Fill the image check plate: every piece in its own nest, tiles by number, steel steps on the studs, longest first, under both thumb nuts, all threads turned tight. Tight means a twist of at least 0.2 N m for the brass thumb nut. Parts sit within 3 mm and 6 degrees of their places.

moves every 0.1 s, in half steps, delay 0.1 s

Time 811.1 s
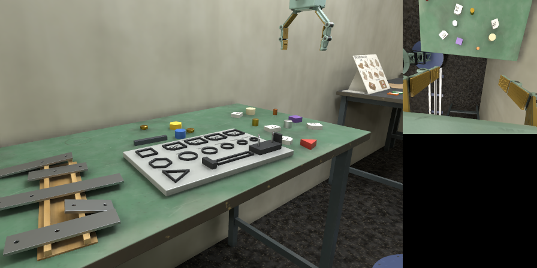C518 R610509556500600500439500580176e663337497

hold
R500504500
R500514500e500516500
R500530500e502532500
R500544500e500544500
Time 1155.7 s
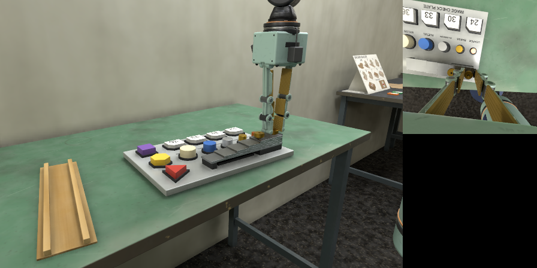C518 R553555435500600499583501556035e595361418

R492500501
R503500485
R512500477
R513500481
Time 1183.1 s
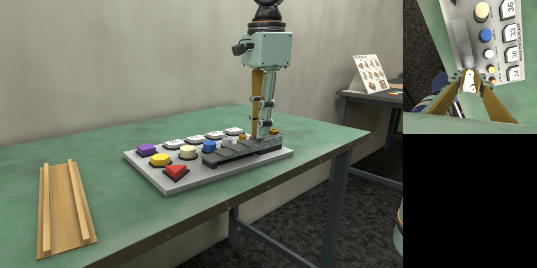C518 R542556425500600500484500599026e589364411

R498500502500578500500
R498500502500578502500
R498498502500578502500
R498498502500578500500
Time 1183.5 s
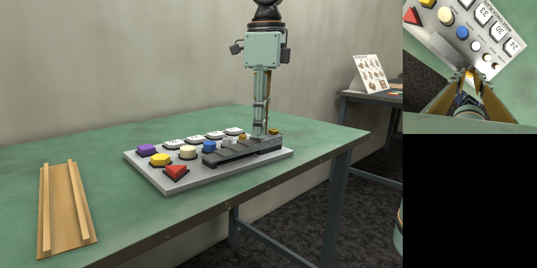C518 R542556425500600500542500591026e589364411

R496498503500580500500
R498498502500580500500
R498498502502578502500
R498498502502578500500
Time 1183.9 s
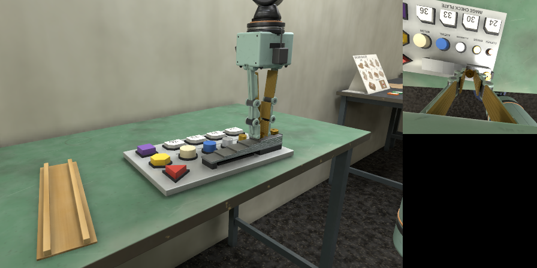C518 R542556425500600499586500551026e588364412

R498498502500578500500
R498500502500580500500
R500500502502582500500
R500500500502580500500
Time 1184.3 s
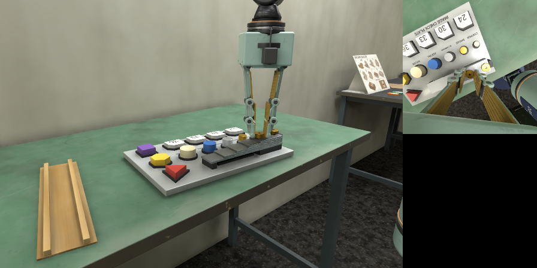C518 R542556426500600499600500495028e588364412

R500500500500578502500
R498500500500580498500
R498500500500580498500
R498500500500580502500
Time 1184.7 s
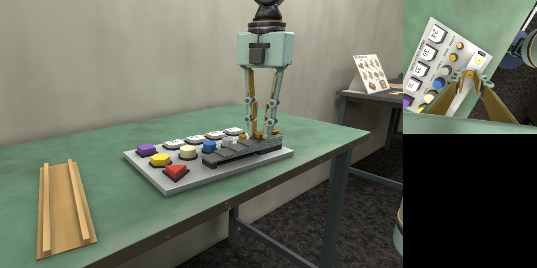C518 R542556425501600499580499440027e588364412

R498500500500576502500
R496500501500560498500
R498500500500540500500
R498500502502518502500
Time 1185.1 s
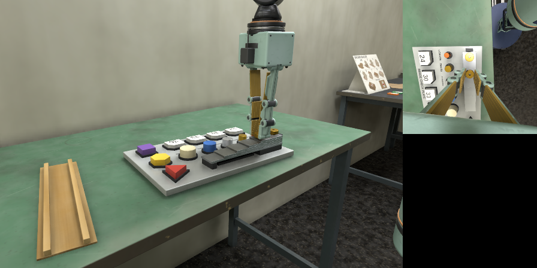C518 R542556425501600499538499408027e588364412

hold
R498500502500502500500
hold
hold
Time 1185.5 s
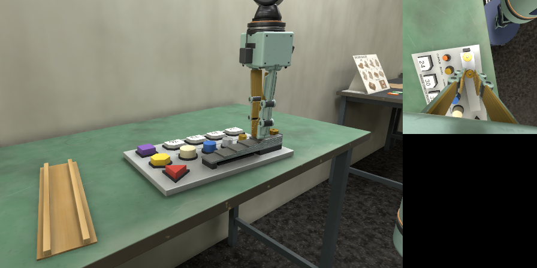C518 R542556425500600500531500405027e589364411

R498500502502514502500
R498500502502528502500
R498500502500536500500
R498500502500534500500
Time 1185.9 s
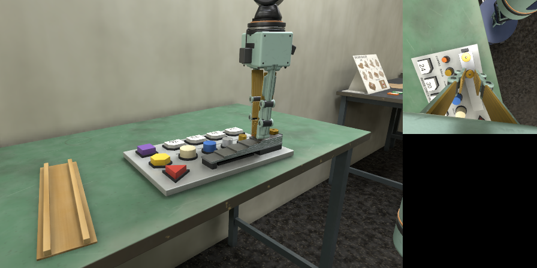C518 R542556425500600500521500402027e589364411

R498500502500522500500
hold
hold
R500500500
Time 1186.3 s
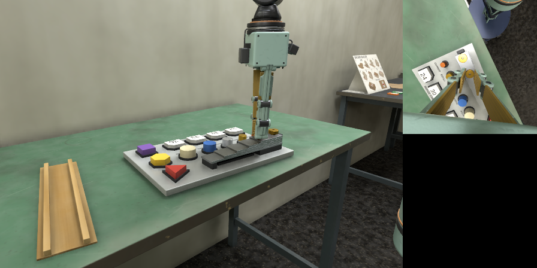C518 R542556425500600500505499400027e588364411

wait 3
R500500500500500500510
R500500500500500500509
hold
hold
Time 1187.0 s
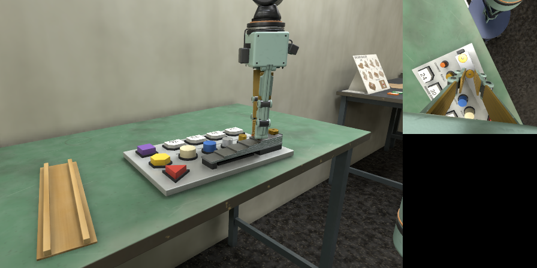C518 R542556425500600500505500400030e588364411

hold
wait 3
R500494502500500500513
R498484502
R500466500
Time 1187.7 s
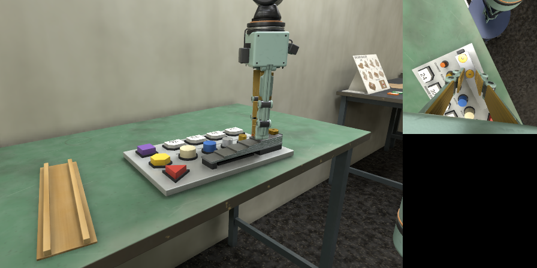C518 R542555425500600500505500400036e589363411

R500450500
R500434500
R500428500
R500426500
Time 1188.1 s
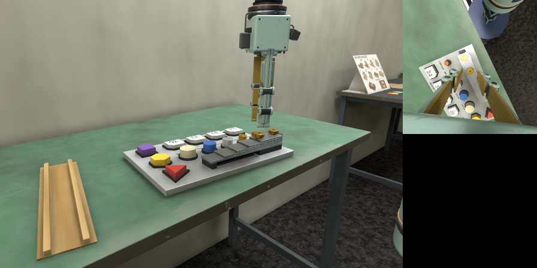C518 R542545425500600500505500400049e599358408

R500432500
R500448500
R500466500
R498482500
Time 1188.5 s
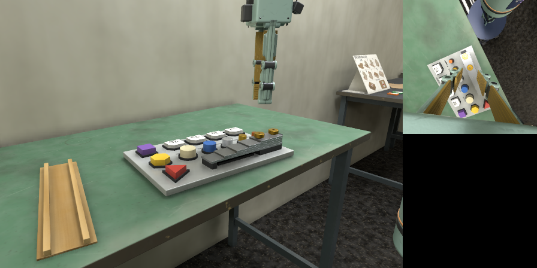C518 R542531425500600500505500400049e611353405

R500492500
hold
hold
hold
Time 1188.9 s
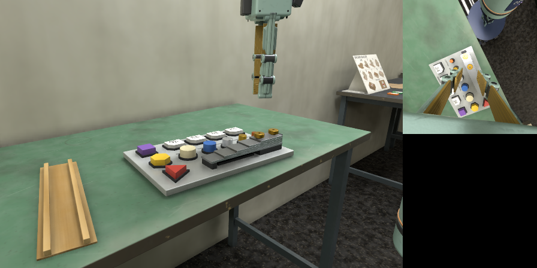C518 R542528425500600500505500400049e613352404

hold
hold
hold
hold
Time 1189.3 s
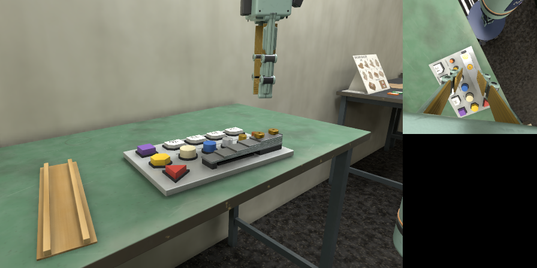C518 R542528425500600500505500400049e613352404

hold
hold
hold
hold
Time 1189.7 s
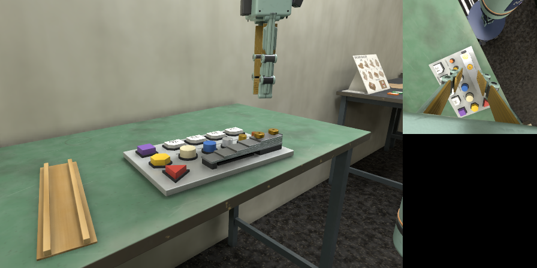C518 R542528425500600500505500400049e613352404

done
